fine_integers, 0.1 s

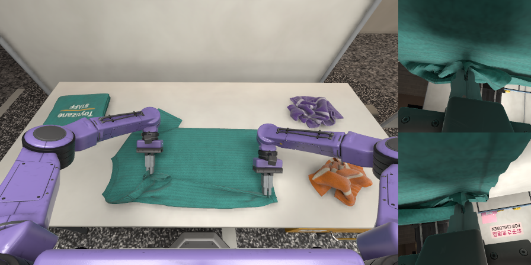R 323 -255 815, -80 2 -60, -2 -100 0, 5. L 405 197 818, -80 1 -60, -1 -100 0, 4. Base. Head 0 54. Camera 123 0 1475, 58 0 -81, 0 -100 0
32264,-25485,81508,-28018,300,14042,456,40533,19693,81777,-28046,187,14022,399,0,0,0,-13,9500

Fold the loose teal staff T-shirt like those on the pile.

34197,-25668,81376,-27785,235,14541,581,41868,19859,81524,-27743,214,14491,0,5,0,0,-29,9495
